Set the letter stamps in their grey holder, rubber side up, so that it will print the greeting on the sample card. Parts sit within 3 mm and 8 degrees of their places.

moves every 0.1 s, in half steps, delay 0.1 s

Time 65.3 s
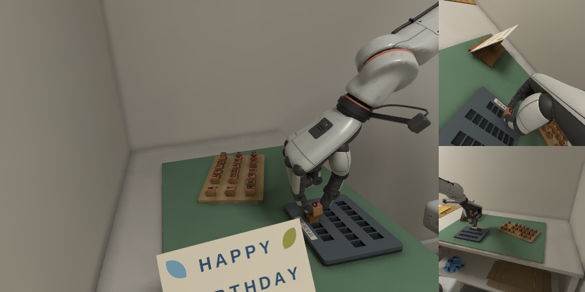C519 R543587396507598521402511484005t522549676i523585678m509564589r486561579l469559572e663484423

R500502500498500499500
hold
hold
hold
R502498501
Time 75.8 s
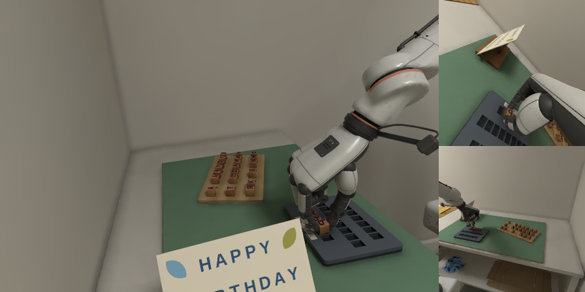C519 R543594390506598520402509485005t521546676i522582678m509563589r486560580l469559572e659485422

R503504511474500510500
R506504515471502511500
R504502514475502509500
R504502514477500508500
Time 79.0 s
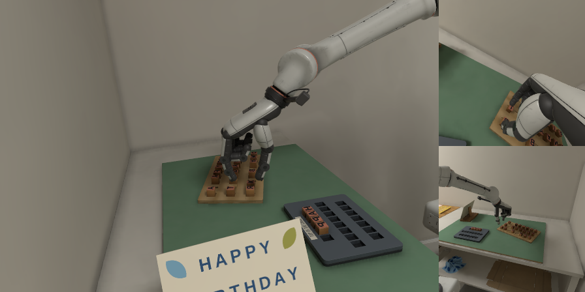C519 R510586435497600497400497505026t521533677i521599678m509562605r486557594l470555584e639488428

R437506580503510502500
R445512570503510502500
R466516545
R483512523503504504500
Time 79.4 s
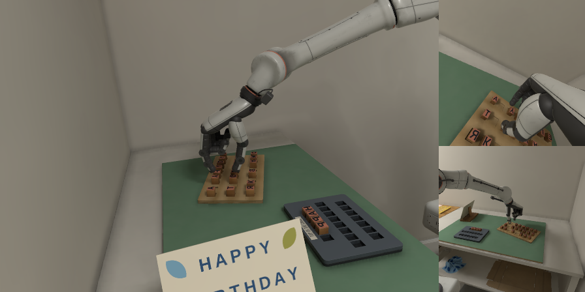C519 R494588455498600499401498513026t521533677i521599678m509562605r486557594l470555584e625494433

R497504505
hold
R501500498
hold
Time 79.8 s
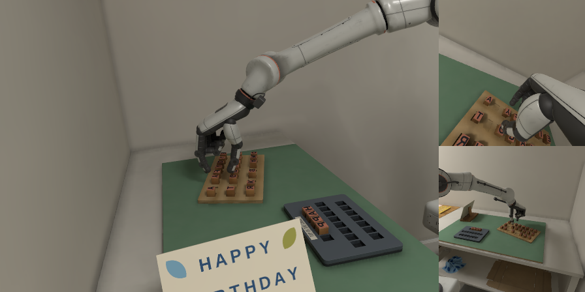C519 R492589458497600500401497514026t521533677i521599678m509562605r486557594l470555584e623495434

hold
hold
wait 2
R494506503t500506500i500493500
R486516508500498500500
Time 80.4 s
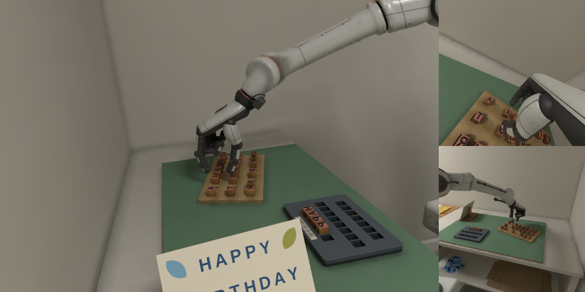C519 R491590458497600500401497514026t521533677i521599678m509562605r486557594l470555584e623495434

R486524508i500493500
R490522506t500505500i500493500
R497516501t500505500i500493500
R502510501t500505500i501493500
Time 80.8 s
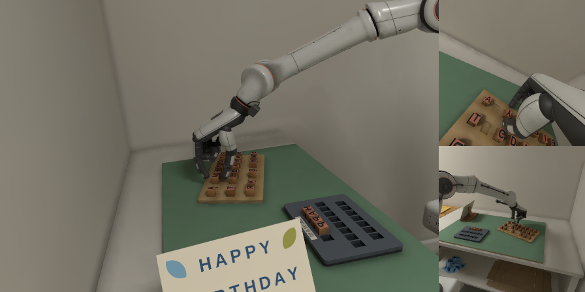C519 R488595460497600500401497513014t521541677i521590679m509562605r486557594l470555584e619498435

R503504499t500505500i501493500
Rt500505500i501493500
Rt500502500i500497499
Rt501507498i501492497m500500499r500500498
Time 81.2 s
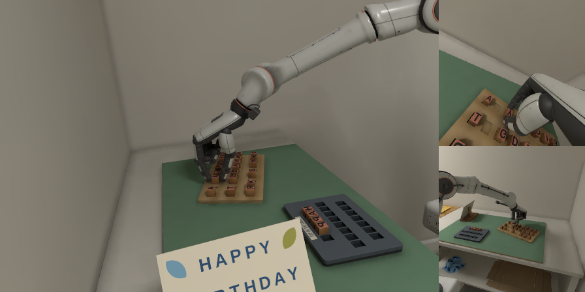C519 R488596460497600500401497513007t521545677i522584679m509562605r486557594l470555584e618498436

R502500501t501514496i502485495m500499495r500500496l501501497
R502498501t502520493i503481493r500500496l501501496
R503490499t502519494m500500495r500500496
R504480497500502500500t502520494i503480493m500500495r500500496l501501496
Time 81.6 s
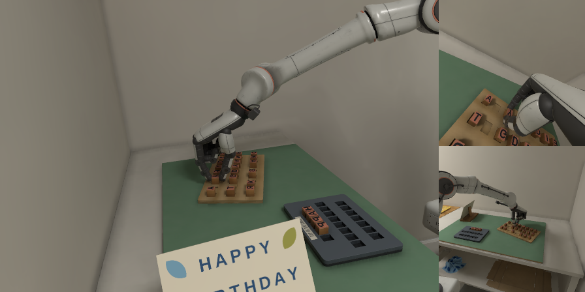C519 R488596460497600500401497513005t521546677i522582678m509561602r486557591l470556582e618498436

R509458491500510500500r500500496
R514446483500518500500m500500496r500501496l501501497
R523456471498528499500m500500496r500501496l500501497
R529476464497536498500
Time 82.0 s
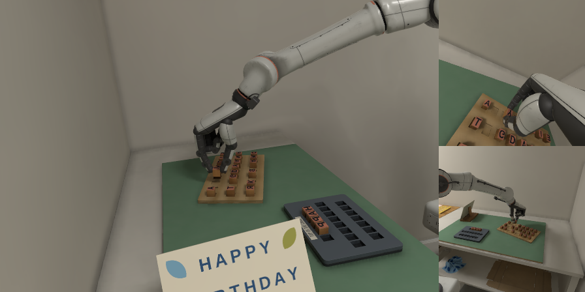C519 R490589458497600500402497520005t521546677i522582678m509562597r486557586l470557578e622496434

R533486461497540498500m500500496r499501496l500501497
R531488460498540499500m500500496l500501497
R534492455497546498500
R539496451497552498500m500501497r500502498l500501498
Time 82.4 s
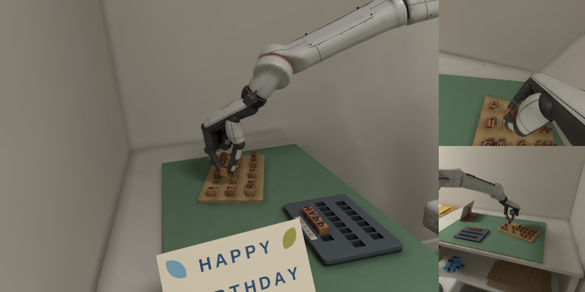C519 R496585450496600498412498547005t521546677i522582678m509562592r486558582l470559574e628492428

R542498450497554498500
R549500440497562498500
R560500426494578499500
R567500416494588499500
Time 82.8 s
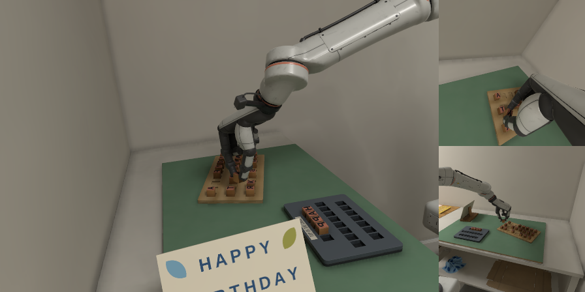C519 R506585437494600496446500584005t521546677i522582678m509563589r486560580l469560572e631491422

R571500414494592499500
R573502410493594501500
R572504407495594502500
R571504409495592502500
